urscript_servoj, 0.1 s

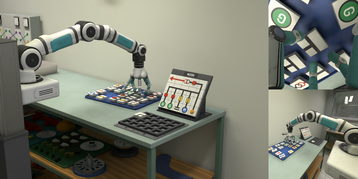R joints 2 68 48 0 63 93, 783 -30 907, 0 0 -100, -10 -100 0, 61, tips 0 -38 146, 108 -35 133, 23 31 146, -22 31 147, -108 -35 133. Torso joints 744. Base. Camera -882 -1652 1574, 68 68 -27, 70 -71 -1
servoj([0.0429, 1.1908, 0.8433, 0.0017, 1.1058, 1.6265])
rq_move(157)
set_thumb([0.000, -0.038, 0.146])
set_index([0.108, -0.035, 0.133])
set_middle([0.023, 0.031, 0.146])
set_ring([-0.022, 0.031, 0.147])
set_little([-0.108, -0.035, 0.133])
set_torso([0.744])
set_base([0.000, 0.000, 0.0000])

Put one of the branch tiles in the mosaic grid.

servoj([0.0431, 1.2102, 0.8358, 0.0016, 1.0926, 1.6263])
set_thumb([0.000, -0.038, 0.147])
set_index([0.112, -0.036, 0.129])
set_middle([0.022, 0.031, 0.147])
set_little([-0.112, -0.036, 0.129])
set_base([0.000, 0.000, 0.0001])
